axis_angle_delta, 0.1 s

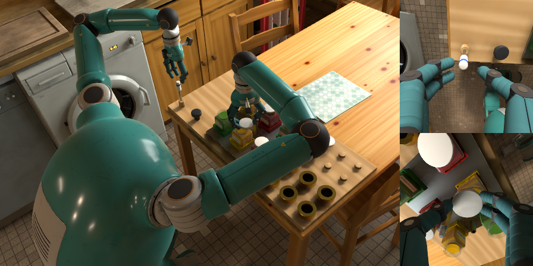R 467 -20 877, 0 0 -100, -85 53 0, 38, tips 0 -27 145, 12 27 147, -12 28 146. L 422 304 909, -1 1 -100, 0 -100 -1, 34, tips 0 26 145, 12 -25 147, -12 -25 147. Base. Camera -91 -668 1747, 35 60 -73, 79 -60 -11

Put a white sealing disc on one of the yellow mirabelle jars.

right position: -0.8 1.0 -0.1; rotation: 0.80 0.60 -0.01 0.3; gripper: 2.3; thumb: 0.0 1.1 -0.3; index: 0.0 -1.0 -0.2; middle: 0.0 -0.8 -0.2
left position: 0.0 0.0 0.0; gripper: 3.4; thumb: 0.0 0.0 0.0; index: 0.0 0.0 0.0; middle: 0.0 0.0 0.0
base: 0.0 0.0 0.0
